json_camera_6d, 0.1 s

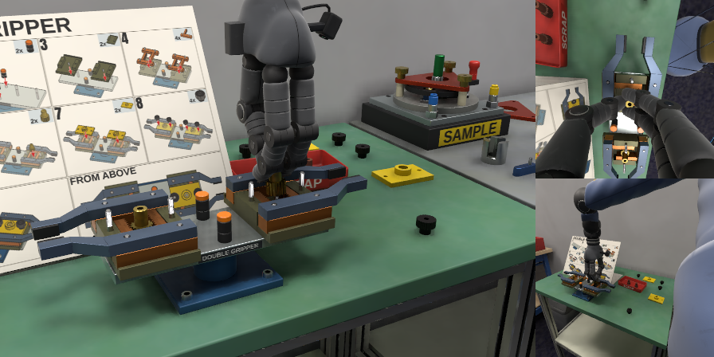R 4 -20 681, 0 92 38, 46 34 -82, 0, tips 0 -9 176, 15 4 177, -15 6 178. Camera 362, 0 -93 -38
{"arm": {"position": [0.004, -0.020, 0.681], "rotation": [0.886, -0.179, 0.427, 0.463, 0.336, -0.820], "gripper": 0.000, "thumb": [0.000, -0.009, 0.176], "index": [0.015, 0.004, 0.177], "middle": [-0.015, 0.006, 0.178]}}

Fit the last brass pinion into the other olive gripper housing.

{"arm": {"position": [0.005, -0.017, 0.682], "rotation": [0.886, -0.179, 0.427, 0.463, 0.336, -0.820], "gripper": 0.000, "thumb": [0.000, -0.006, 0.175], "index": [0.015, 0.003, 0.177], "middle": [-0.015, 0.004, 0.177]}}
